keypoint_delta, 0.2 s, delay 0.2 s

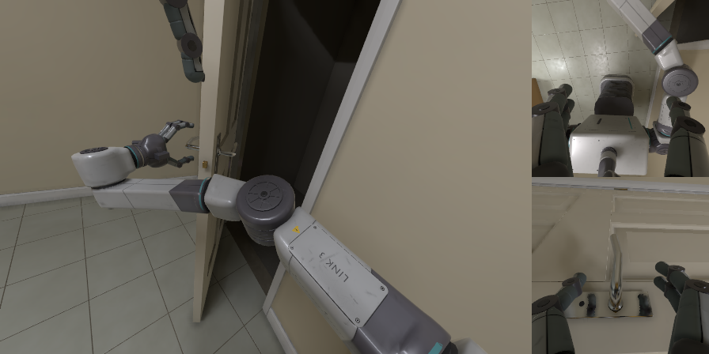R -210 225 562, 47 -5 88, -9 -100 0, 96, tips 0 -57 146, 12 56 147, -12 56 147. L -133 1 160, 0 100 0, 83 0 55, 126, tips 0 75 145, 12 -74 147, -12 -74 147. Camera 1251, 10 46 88, 98 -21 0

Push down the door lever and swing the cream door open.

R462504429501504499500495499t500498500i500502500m500502500 L500499499500501500500501500
